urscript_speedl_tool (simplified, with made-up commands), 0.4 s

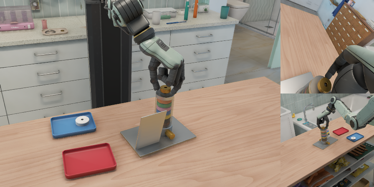R 93 410 789, 0 100 1, 92 0 -40, 22, tips 19 27 148, 20 84 150, 8 53 80, -14 50 71. Camera 1438, 1 48 88, 100 -3 0

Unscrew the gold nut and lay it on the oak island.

speedl(in_tool([-0.002, -0.001, -0.001, -0.01, -0.01, 1.38]), a=5)
rq_move(207)
set_thumb([0.000, 0.000, 0.000])
set_index([0.000, 0.000, 0.000])
set_middle([-0.001, -0.002, 0.014])
set_ring([0.000, -0.003, 0.013])
